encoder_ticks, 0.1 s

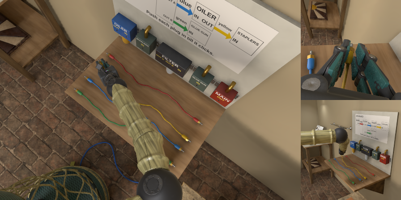R joints 92 0 58 84 -7 -2 102, 711 403 894, 9 84 -53, 99 -10 0, 15. Torso joints 719. Camera 591 -126 1851, 21 24 -95, 81 -59 3
3095,2049,2706,2999,1970,2020,3205,15,719

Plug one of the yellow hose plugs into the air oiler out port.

3144,2021,2673,3035,2032,2139,3257,0,719
